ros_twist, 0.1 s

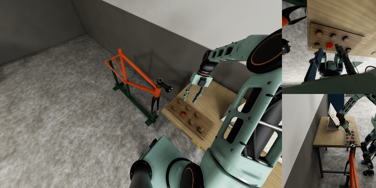R 435 183 110, -37 -21 -91, 51 -86 -1, 51. Base. Camera -33 186 684, 36 39 -85, 73 -68 0

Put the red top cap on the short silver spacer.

twist: {linear: {x: -0.061, y: -0.086, z: -0.129}, angular: {x: -0.17, y: 0.45, z: -1.10}}
gripper: {position: 0.051}
cmd_vel: {linear: {x: 0.000, y: 0.000}, angular: {z: 0.00}}
